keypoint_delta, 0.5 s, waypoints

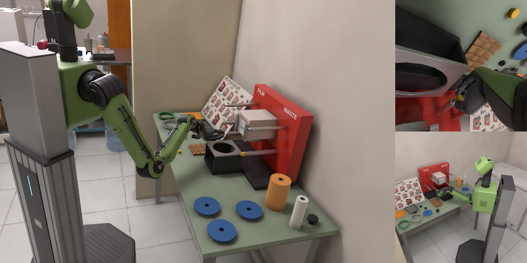R 170 649 1299, 96 0 27, -15 85 51, 9, tips 15 33 124, 24 57 126, 6 56 125, -10 43 55. Base. Camera 775, 3 44 90, 100 -8 0

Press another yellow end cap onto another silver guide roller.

R510501504499508506502493496t502513496i498492497m500494497r500500500 B500500500
